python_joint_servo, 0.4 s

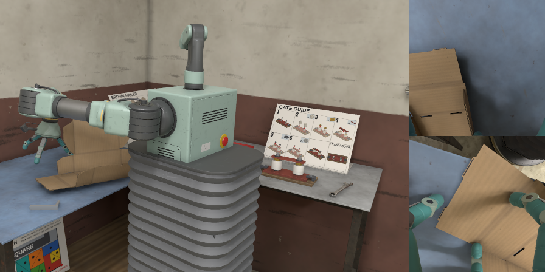R joints 80 51 -95 118 -130 96 137, 424 -232 15, 1 3 -100, 14 99 3, 104, tips 0 -60 147, 53 28 145, -52 30 146. L joints 94 24 -101 75 -125 105 30, 600 183 89, 6 16 -99, 98 19 9, 142, tips 0 109 127, 96 -56 128, -95 -52 131. Torso joints 338. Base. Camera -713 1006 590, 54 -80 -25, -82 -57 6
right.servo_j([1.403, 0.892, -1.659, 2.055, -2.271, 1.675, 2.384])
right.gripper.move(0.104)
right.move_thumb(0.000, -0.060, 0.147)
right.move_index(0.053, 0.028, 0.145)
right.move_middle(-0.052, 0.030, 0.146)
left.servo_j([1.643, 0.416, -1.771, 1.309, -2.187, 1.827, 0.520])
left.gripper.move(0.142)
left.move_thumb(0.000, 0.109, 0.127)
left.move_index(0.096, -0.056, 0.128)
left.move_middle(-0.095, -0.052, 0.131)
torso.move(0.338)
base.move(0.000, 0.000, 0.000)

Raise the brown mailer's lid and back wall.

right.servo_j([1.385, 0.867, -1.686, 2.038, -2.305, 1.676, 2.402])
right.gripper.move(0.105)
right.move_thumb(0.000, -0.061, 0.147)
right.move_index(0.050, 0.034, 0.148)
right.move_middle(-0.052, 0.031, 0.147)
left.servo_j([1.783, 0.302, -1.984, 1.621, -2.382, 2.044, 0.784])
left.move_thumb(0.000, 0.110, 0.126)
left.move_index(0.095, -0.055, 0.128)
left.move_middle(-0.103, -0.063, 0.112)
